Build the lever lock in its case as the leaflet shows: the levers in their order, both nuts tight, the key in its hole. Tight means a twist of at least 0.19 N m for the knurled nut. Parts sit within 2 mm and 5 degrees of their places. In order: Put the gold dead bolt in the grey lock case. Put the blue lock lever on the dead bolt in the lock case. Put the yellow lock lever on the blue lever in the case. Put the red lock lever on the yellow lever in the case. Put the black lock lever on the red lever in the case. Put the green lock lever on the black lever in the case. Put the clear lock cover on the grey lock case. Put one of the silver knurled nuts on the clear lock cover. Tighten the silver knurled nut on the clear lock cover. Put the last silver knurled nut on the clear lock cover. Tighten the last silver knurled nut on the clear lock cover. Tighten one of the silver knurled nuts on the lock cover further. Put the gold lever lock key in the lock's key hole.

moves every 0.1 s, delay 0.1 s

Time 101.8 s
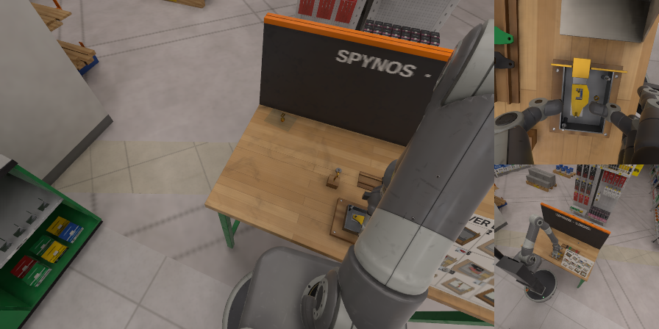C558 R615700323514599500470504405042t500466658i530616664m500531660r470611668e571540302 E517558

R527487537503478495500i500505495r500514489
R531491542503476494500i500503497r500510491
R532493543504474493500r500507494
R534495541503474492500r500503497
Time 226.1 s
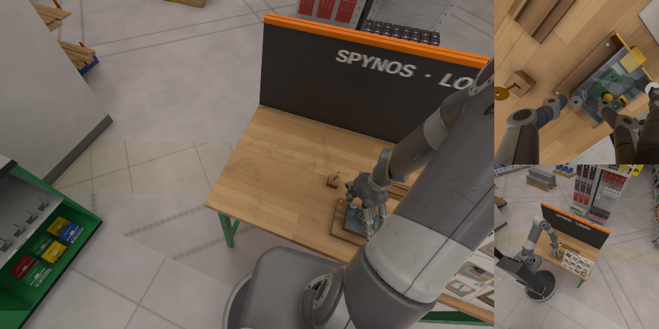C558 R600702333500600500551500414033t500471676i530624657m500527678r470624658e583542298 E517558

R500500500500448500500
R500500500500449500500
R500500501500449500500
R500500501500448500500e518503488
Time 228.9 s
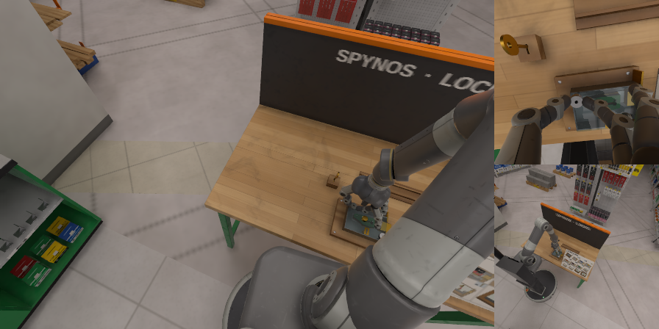C558 R600703332500600500571501429019t500478676i530598675m500520677r470598675e584542297 E517558

R500499499500552500500t500509497i500498501m500488496r500498501
R500500499500551500500t500504498i500499500m500495498r500499500
R500499499499550500500t500499500i500501500m500501500r500500501e485500508
R499499499499536500500t500498500m500502500r500501500
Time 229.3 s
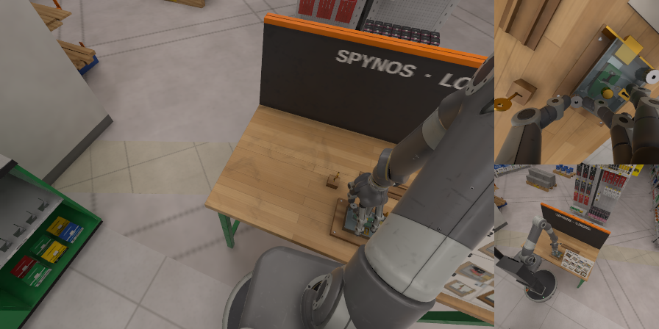C558 R600702332500600501498501400020t500477676i530595676m500520678r470596676e578542301 E517558

R499500499500515500500t500498500m500503500
R500500499t500497500m500504500
Rt500495499i500510494m500504500r500510494
Ri500516490m500504500r500515491
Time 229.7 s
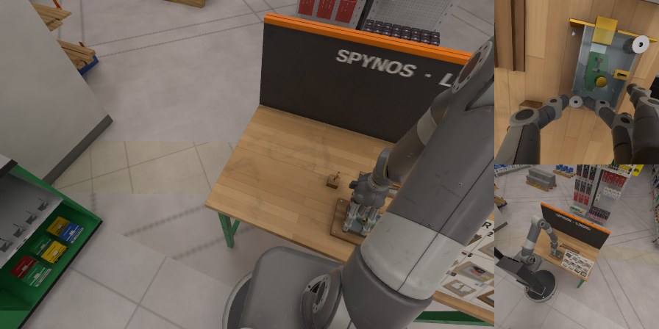C558 R600702332500600500475500403027t500473676i530597675m500524678r470598676e576542302 E517558

Ri500516490r500516490
R500499500500484500500t500499500i500515490r500515489
R501499500500462500500i500511492r500513490
R501499500500450500500i500509493
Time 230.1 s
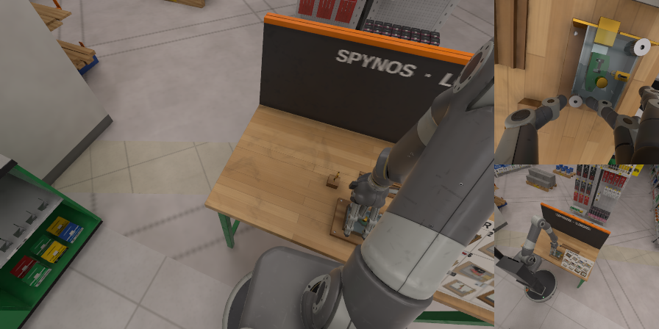C558 R600702332500600500494500400033t500470676i530617663m500527678r470617663e579542300 E517558

R500499501500448500500i500506495r500505496
R500500501500448500500e517500490
R501500501500448500500r500501499
R501500500501448500500
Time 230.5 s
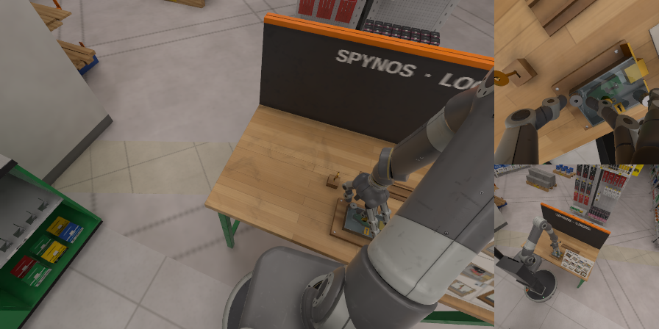C558 R600702332500600500568500426034t500470676i530624658m500527678r470624657e585542296 E517558

R500500500501448500500
R499500500500449500500
R500500501500449500500e517503489
R500500501500448500500r500502498
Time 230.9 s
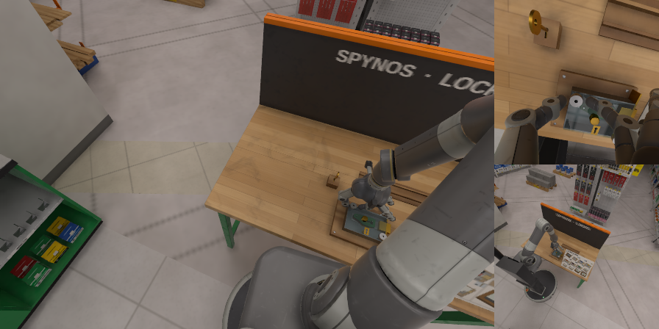C558 R600702333500600500600500498034t500470676i530624657m500527678r470623658e592543292 E517558

R500500500500449500500
R499500500500449500500
R499500500500448500500t500501500m500499500r500502498e518506488
R500500500500448500500t500510500m500496500r500502498
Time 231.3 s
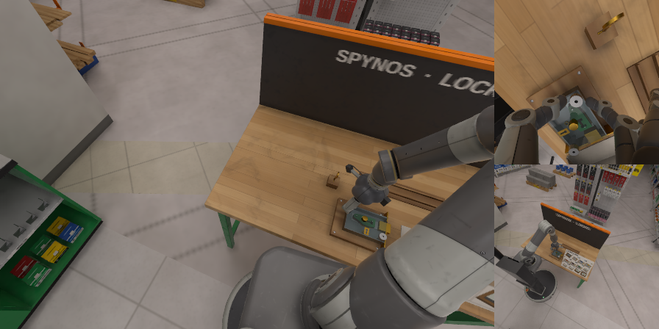C558 R600702333500600501571499570034t500470676i530624657m500527678r470623659e598545287 E517558

R500501500500450500500
R500502500500465500500t500505500m500496500
R500501500500486500500t500499500m500496500
Rm500496500
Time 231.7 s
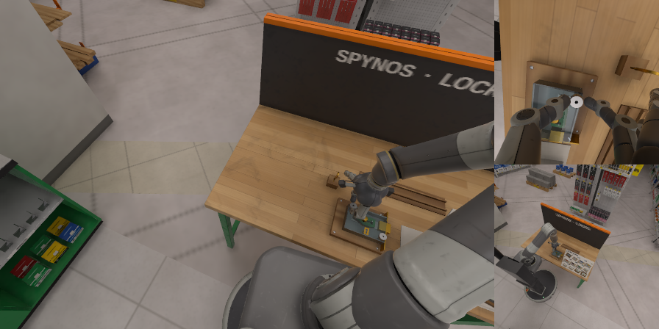C558 R600702333500600501517499599023t500476676i530624657m500523678r470622659e603547285 E517558

Rt500501500m500500501
Rt500506498i500498502m500495498r500501499
R500500500500516500500t500510497i500493506m500490496r500497502
R500500500500538500500t500511497m500487495r500493505
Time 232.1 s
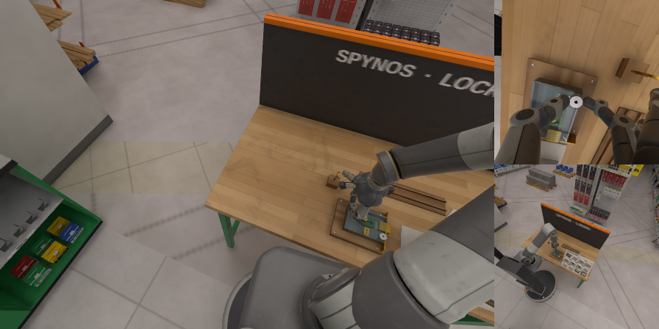C558 R600702333500600501520499598021t500477676i530623658m500520678r470621660e602546285 E517558

R500499500500550500500i500492506r500492506e488496508
R501499500500552500500i500492506m500487495r500495504
R501500500500552500500i500492506r500498501
R501499500500552500500i500492505
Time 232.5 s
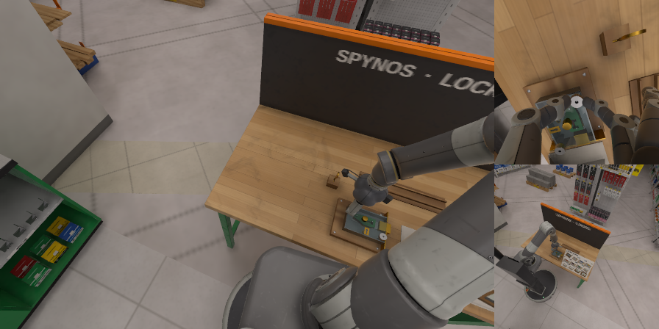C558 R600703333500600500581500558019t500478676i530613666m500520677r470609670e596544290 E517558

R501499500500552500500i500492505r500500499
R501499500500552500500i500492505r500502498
R501499499500552500500i500492505
R501500499500552500500
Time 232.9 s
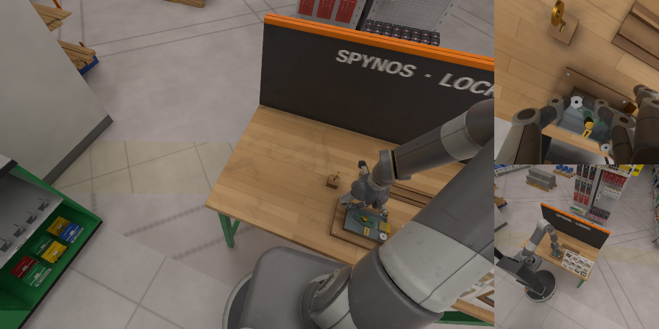C558 R600702333500600500598500481019t500477676i530604672m500520677r470603674e589543294 E517558

R500499499500551500500e487498507
R500499499500551500500
R500500499500552500500
R500499499500552500500m500489497r500506497
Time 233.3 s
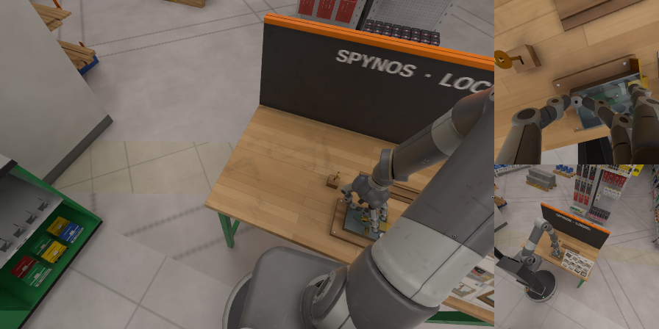C558 R600702333499600501555501417019t500477676i530599675m500520677r470602674e583542298 E517558

R499499499499552500500t500504499m500495499r500503499
R499500499499551500500t500499500m500500499r500499500e485500509
R500500499500536500500t500498500m500501500
R500500499500514499500t500497500m500503500
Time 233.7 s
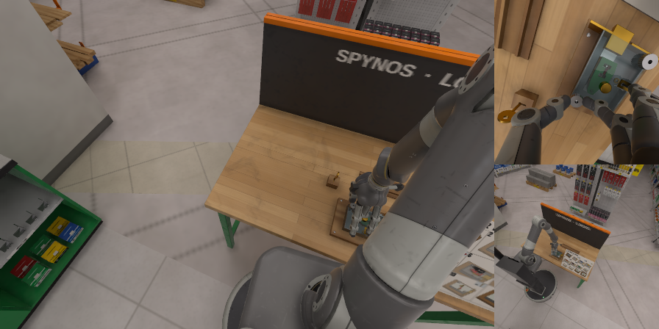C558 R600702332500600500482500402022t500476676i530599675m500521677r470602674e577542301 E517558

Rt500496500m500504500
R499500500t500495500i500510494m500505500r500509495
Ri500514491r500516490
R500500500500498500500t500498499i500514491r500521486
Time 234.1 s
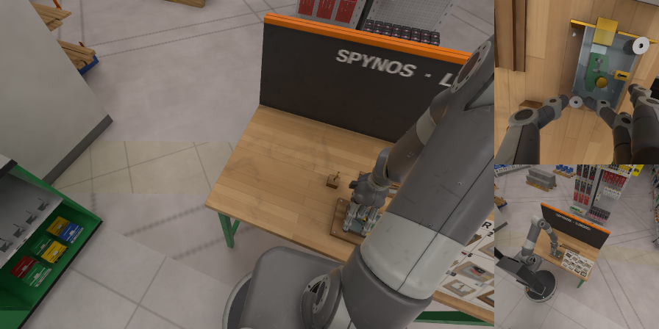C558 R600702332500600500476500403031t500472676i530604672m500525678r470600675e576542302 E517558

R500499500500482500500i500514490r500514490
R500499500500461500500i500512490
R501499500500450500500i500509493r500510492
R501499500500448500500r500509492
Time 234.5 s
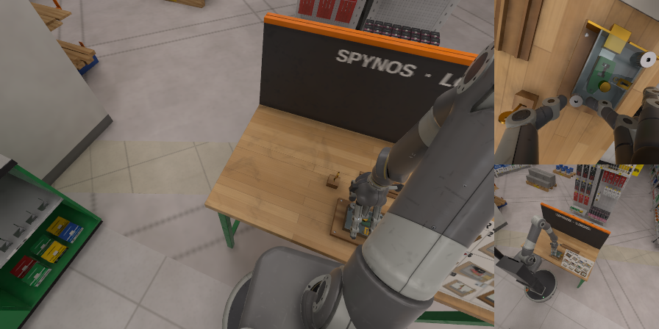C558 R600702332500600500515500401033t500471676i530620661m500526678r470616664e580542299 E517558

R500500500500448500500e519501489
R500500500500448500500i500501499
R501500500500449500500
R500500501500449500500
